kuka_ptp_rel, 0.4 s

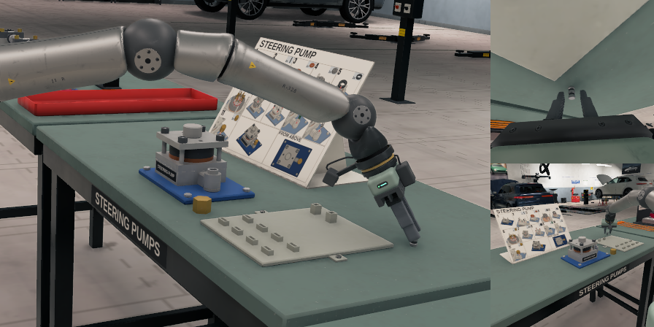R joints 34 69 16 43 -34 39 -147, 763 -419 20, 40 -37 -84, 69 73 1, 30. Torso joints 517. Base. Camera -182 -1392 460, 50 83 -25, 86 -50 7

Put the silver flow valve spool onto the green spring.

PTP_REL {A1 -0.01, A2 0.02, A3 -0.02, A4 -0.01, A5 0.00, A6 -0.06, A7 0.04}
GRIP(0.0)
